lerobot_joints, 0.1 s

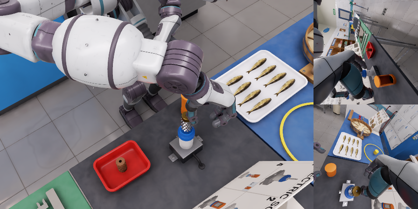R joints -17 133 59 92 127 -65 -31, 770 -229 189, -8 -18 -98, 40 89 -20, 37, tips 22 33 152, 30 91 154, 6 90 155. L joints 139 22 -87 131 50 -72 21, 587 -167 159, 70 9 -71, -13 99 0, 74, tips 21 -10 153, 30 -105 154, 5 -105 154. Torso joints 281. Camera 1085 -566 890, -50 31 -81, 60 80 -6
{"right_j1.pos": -16.7, "right_j2.pos": 132.8, "right_j3.pos": 59.2, "right_j4.pos": 91.8, "right_j5.pos": 127.0, "right_j6.pos": -65.3, "right_j7.pos": -31.5, "right_grip.pos": 31, "right_thumb_x.pos": 22.3, "right_thumb_y.pos": 33.3, "right_thumb_z.pos": 152.1, "right_index_x.pos": 29.6, "right_index_y.pos": 90.9, "right_index_z.pos": 154.3, "right_middle_x.pos": 6.2, "right_middle_y.pos": 90.3, "right_middle_z.pos": 154.5, "left_j1.pos": 138.6, "left_j2.pos": 22.2, "left_j3.pos": -87.0, "left_j4.pos": 131.3, "left_j5.pos": 49.5, "left_j6.pos": -72.1, "left_j7.pos": 21.2, "left_grip.pos": 63, "left_thumb_x.pos": 21.2, "left_thumb_y.pos": -10.4, "left_thumb_z.pos": 153.0, "left_index_x.pos": 30.1, "left_index_y.pos": -105.5, "left_index_z.pos": 154.3, "left_middle_x.pos": 5.3, "left_middle_y.pos": -105.1, "left_middle_z.pos": 154.3, "t1.pos": 280.9}

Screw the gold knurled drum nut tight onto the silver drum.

{"right_j1.pos": -16.4, "right_j2.pos": 130.6, "right_j3.pos": 59.6, "right_j4.pos": 93.3, "right_j5.pos": 127.5, "right_j6.pos": -67.0, "right_j7.pos": -35.1, "right_grip.pos": 34, "right_thumb_x.pos": 19.3, "right_thumb_y.pos": 28.3, "right_thumb_z.pos": 153.1, "right_index_x.pos": 29.6, "right_index_y.pos": 90.9, "right_index_z.pos": 154.3, "right_middle_x.pos": 6.3, "right_middle_y.pos": 90.4, "right_middle_z.pos": 154.5, "left_j1.pos": 138.6, "left_j2.pos": 22.3, "left_j3.pos": -86.9, "left_j4.pos": 131.4, "left_j5.pos": 49.5, "left_j6.pos": -72.2, "left_j7.pos": 21.2, "left_grip.pos": 63, "left_thumb_x.pos": 21.2, "left_thumb_y.pos": -10.5, "left_thumb_z.pos": 153.0, "left_index_x.pos": 30.0, "left_index_y.pos": -105.0, "left_index_z.pos": 154.3, "left_middle_x.pos": 5.4, "left_middle_y.pos": -105.3, "left_middle_z.pos": 154.3, "t1.pos": 281.0}
